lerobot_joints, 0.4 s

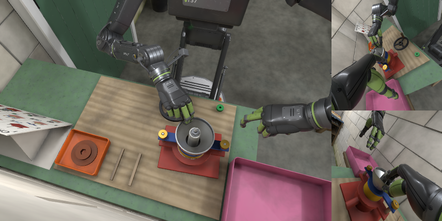R joints 39 26 -47 116 30 -52 19, 495 31 185, 37 36 -86, 60 61 52, 2, tips 15 38 124, 24 56 125, 6 55 125, -10 43 56, -22 42 51. L joints 91 57 -85 85 123 -79 -63, 484 257 234, 0 1 -100, -1 100 1, 96, tips 15 12 123, 24 -104 125, 7 -107 125, -10 -40 66, -21 -39 60. Torso joints 453. Base. Camera 778 65 787, -43 -15 -89, -27 96 -3
{"right_j1.pos": 38.8, "right_j2.pos": 25.8, "right_j3.pos": -47.4, "right_j4.pos": 116.4, "right_j5.pos": 30.3, "right_j6.pos": -52.5, "right_j7.pos": 19.1, "right_grip.pos": 2, "right_thumb_x.pos": 15.0, "right_thumb_y.pos": 37.9, "right_thumb_z.pos": 124.3, "right_index_x.pos": 24.4, "right_index_y.pos": 55.5, "right_index_z.pos": 125.2, "right_middle_x.pos": 6.3, "right_middle_y.pos": 54.5, "right_middle_z.pos": 125.4, "right_ring_x.pos": -10.0, "right_ring_y.pos": 43.3, "right_ring_z.pos": 55.7, "right_little_x.pos": -21.8, "right_little_y.pos": 41.8, "right_little_z.pos": 50.5, "left_j1.pos": 91.3, "left_j2.pos": 57.3, "left_j3.pos": -84.6, "left_j4.pos": 84.8, "left_j5.pos": 122.5, "left_j6.pos": -79.3, "left_j7.pos": -63.2, "left_grip.pos": 100, "left_thumb_x.pos": 15.3, "left_thumb_y.pos": 12.2, "left_thumb_z.pos": 122.7, "left_index_x.pos": 23.6, "left_index_y.pos": -104.1, "left_index_z.pos": 124.9, "left_middle_x.pos": 6.6, "left_middle_y.pos": -106.7, "left_middle_z.pos": 125.5, "left_ring_x.pos": -9.6, "left_ring_y.pos": -40.3, "left_ring_z.pos": 65.9, "left_little_x.pos": -21.3, "left_little_y.pos": -38.7, "left_little_z.pos": 59.5, "t1.pos": 453.4, "forward.pos": 0.0, "left.pos": 0.0, "turn_left.pos": 0.0}

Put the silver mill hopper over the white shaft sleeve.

{"right_j1.pos": 46.3, "right_j2.pos": 26.0, "right_j3.pos": -44.6, "right_j4.pos": 119.1, "right_j5.pos": 37.0, "right_j6.pos": -61.2, "right_j7.pos": 20.8, "right_grip.pos": 30, "right_thumb_x.pos": 14.9, "right_thumb_y.pos": 23.8, "right_thumb_z.pos": 124.3, "right_index_x.pos": 24.1, "right_index_y.pos": 68.0, "right_index_z.pos": 124.8, "right_middle_x.pos": 6.1, "right_middle_y.pos": 68.7, "right_middle_z.pos": 125.0, "right_ring_x.pos": -10.0, "right_ring_y.pos": 41.3, "right_ring_z.pos": 59.7, "right_little_x.pos": -20.9, "right_little_y.pos": 38.8, "right_little_z.pos": 54.7, "left_j1.pos": 91.3, "left_j2.pos": 57.3, "left_j3.pos": -84.6, "left_j4.pos": 84.7, "left_j5.pos": 122.5, "left_j6.pos": -79.3, "left_j7.pos": -63.2, "left_grip.pos": 100, "left_thumb_x.pos": 15.4, "left_thumb_y.pos": 12.2, "left_thumb_z.pos": 122.5, "left_index_x.pos": 23.7, "left_index_y.pos": -105.0, "left_index_z.pos": 124.3, "left_middle_x.pos": 6.5, "left_middle_y.pos": -106.8, "left_middle_z.pos": 124.9, "left_ring_x.pos": -9.6, "left_ring_y.pos": -40.4, "left_ring_z.pos": 65.8, "left_little_x.pos": -20.7, "left_little_y.pos": -38.9, "left_little_z.pos": 58.7, "t1.pos": 453.4, "forward.pos": -0.2, "left.pos": 0.1, "turn_left.pos": 0.0}
